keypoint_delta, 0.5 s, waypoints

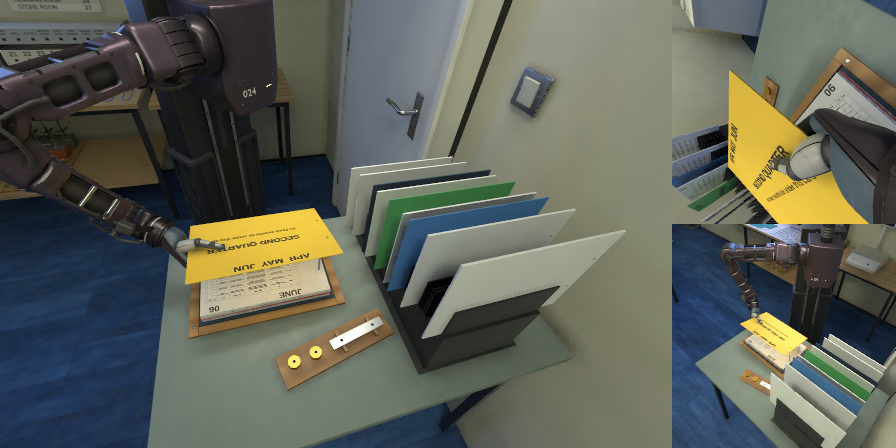R -210 499 422, 98 -18 10, 21 86 -47, 0, tips 13 34 104, 17 45 105, 3 42 106, -10 39 102, -23 40 92. Base. Camera 660, 4 70 72, 100 -6 0

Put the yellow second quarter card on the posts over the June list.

R480540533505515482501520494t500513495i500493497m500497498r500499499l500501500 B500500500
